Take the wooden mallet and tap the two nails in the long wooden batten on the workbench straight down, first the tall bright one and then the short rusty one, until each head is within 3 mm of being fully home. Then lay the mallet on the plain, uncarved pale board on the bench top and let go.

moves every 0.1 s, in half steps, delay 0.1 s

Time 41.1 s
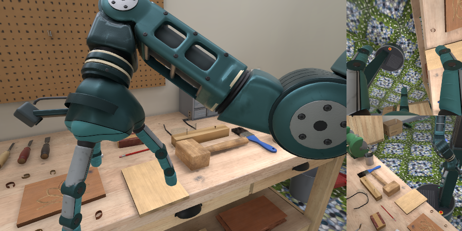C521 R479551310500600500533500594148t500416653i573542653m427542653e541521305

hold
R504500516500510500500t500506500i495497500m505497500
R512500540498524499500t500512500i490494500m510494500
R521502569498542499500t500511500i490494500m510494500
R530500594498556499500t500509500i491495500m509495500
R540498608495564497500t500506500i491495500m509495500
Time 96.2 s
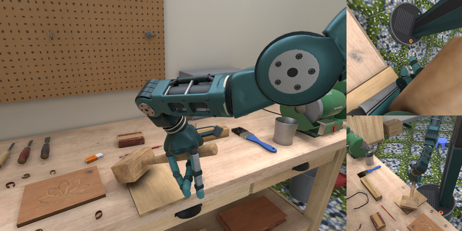C521 R513588348523591467448483417034t500535635i519511663m484509662e543510319

R501508498i499500500
Ri497498499
Rm502499499
Rt500502498
R502500500498498499500t500492507i515509502m487508502
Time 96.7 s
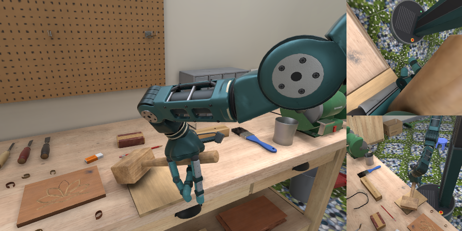C521 R513590348522592468448483417030t500535635i517510662m486508660e543511318

Rt500480515i521512502m483510503
R500498500t500480514i521512501m482510503
Rt500487507i509505500m492505499
Rt500486506i509505500m492505499
Rt500486506i509505499m492505499
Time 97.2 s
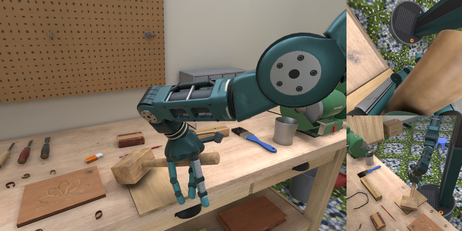C521 R513590348523592467448483416042t500512650i535520664m469518662e543510319

Rt500486505m492505498
Rt500486504i509505499m492505498
Rt500486504i509505499m492505497
Rt500486503m492505497
Rt500485502i509505499m493504497
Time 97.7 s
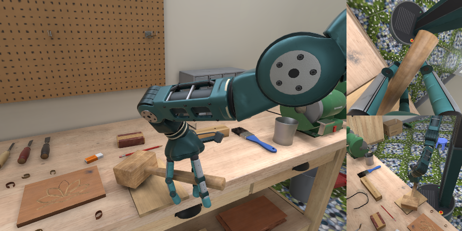C521 R513590348523592467448483416058t500487659i543525664m456525659e543510319

Rt500485502i509505499m497501497
Rt500485501i509505498m500500498
Rt500485499i508505498m501500498
Rt500486498i508505498m500500497
Rt500489497i509505498
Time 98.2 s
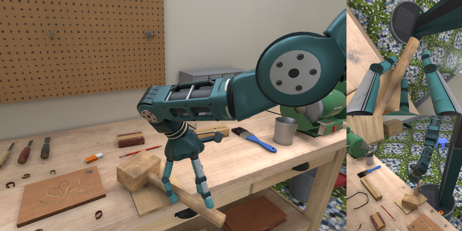C521 R513589348523592467448483416079t500466659i549528663m455526656e543510319

Rt500491496i509505498m499501497
Rt500490495i508505498
Rt500486496i508505497
Rt500487497i508505497
Ri508505497
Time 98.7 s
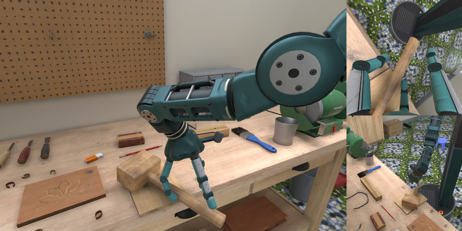C521 R513590348523592467448483416101t500446653i559534660m454527653e543510319

Ri508505497
Ri508505497
Ri508505496
Ri508505496
Ri508504496
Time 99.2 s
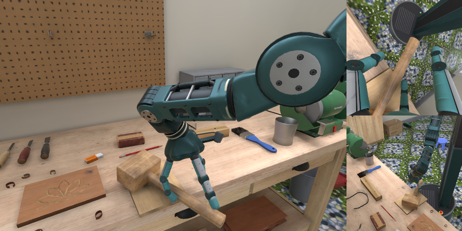C521 R513590348523592467448483416110t500443652i568540657m454527653e543510319

R500494500i504502497
R500476500i501500499
R498454500i498499500
R495434503i495497501
R487424505i495497501
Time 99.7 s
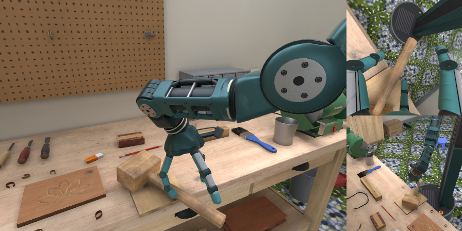C521 R513581348523592467448483416112t500443652i571541654m454527653e545513317

R476422512i494497501
R469426516i494496501
R471434515i493496501
R476446512i493496500
R481460509i494496500
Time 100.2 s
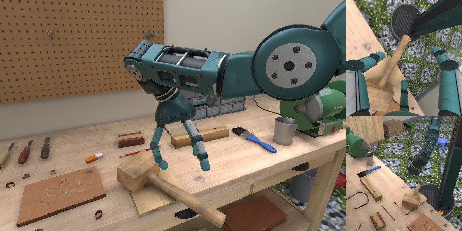C521 R506564351523592467448483416105t500442652i562536656m454527653e539506320

R487474505i494496500
R495486503i493496499
Ri494496499
Ri494496499
Ri494496498
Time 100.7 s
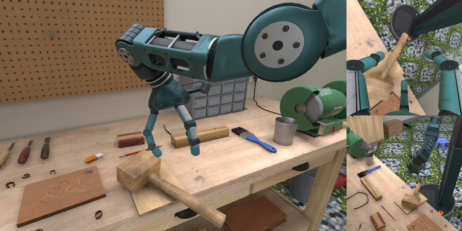C521 R504559352523592467448483416097t500442652i552530655m454527653e538502321

Ri494496498
Ri494497498
hold
hold
hold
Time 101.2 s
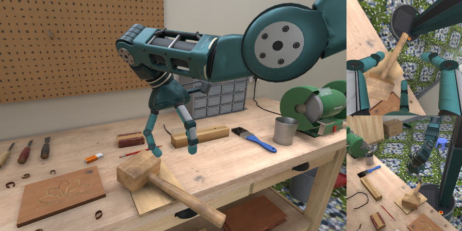C521 R504559352523592467448483416091t500442652i544525653m454527653e538503321

hold
hold
hold
hold
hold
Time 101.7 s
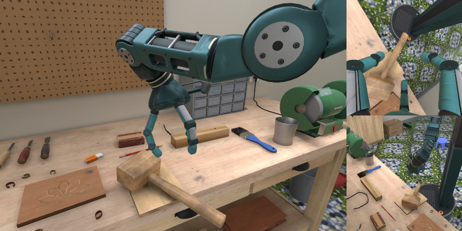C521 R504560352523592467448483416091t500442652i544525653m454527653e538503321

done
